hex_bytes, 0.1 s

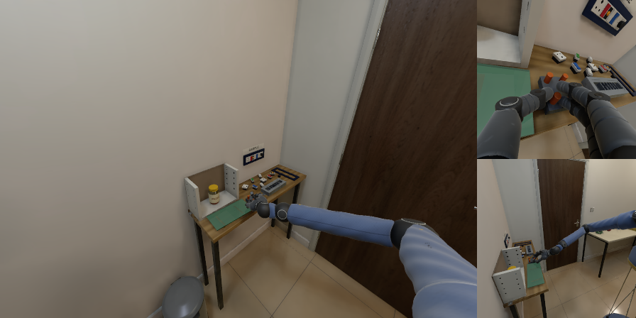R 98 683 843, -11 47 88, 87 -38 31, 7, tips 0 -17 177, 15 9 178, -15 15 178. Base. Camera 735, 0 42 91, 100 0 0

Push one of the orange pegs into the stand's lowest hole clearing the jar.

88684F7967E6810784FFF80086F7CA8007AA7D98007AD7DB800800800
